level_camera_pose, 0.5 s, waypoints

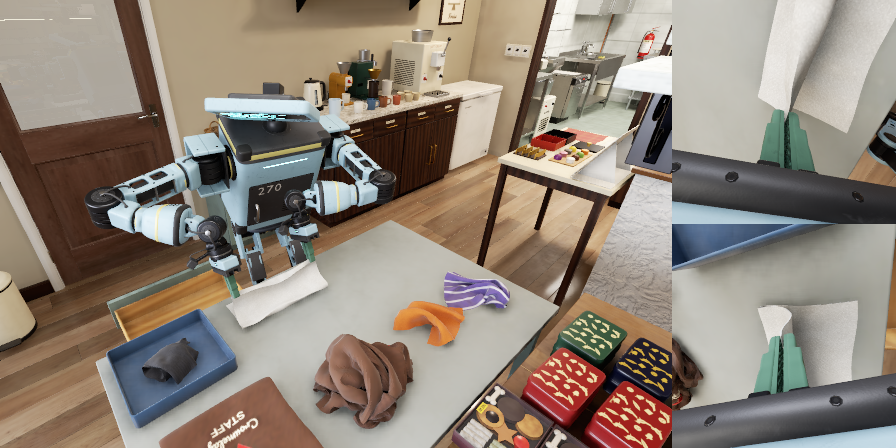R -304 758 853, 25 93 -28, -61 37 70, 2. L -84 757 1033, 24 93 -29, -61 38 70, 3. Base. Camera 1649, 0 51 86, 100 0 0
R424689463525593472439537570002 L479689508524593471439538570003 B500500500

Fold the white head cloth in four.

R418700471530590467441544568002 L473700516528590467442544568004
